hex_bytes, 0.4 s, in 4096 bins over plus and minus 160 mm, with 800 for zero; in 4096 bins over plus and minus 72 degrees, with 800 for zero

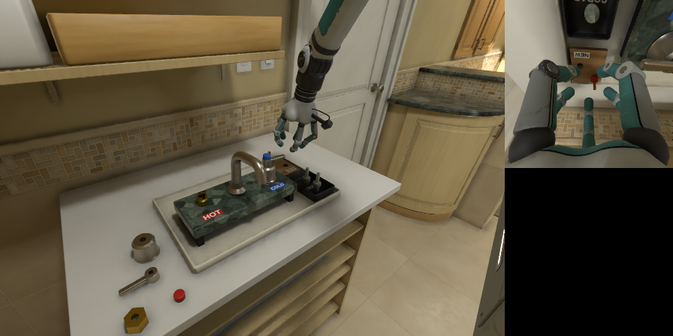R 125 329 730, -14 97 19, -95 -18 24, 53, tips 0 -34 147, 32 -10 147, 21 28 147, -21 28 147, -33 -10 147. Base. Camera 469, 0 51 86, 100 0 0

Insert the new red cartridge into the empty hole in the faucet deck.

6D4AECA5576F78584FA94800800800800800800800800800800800800800800800800800800
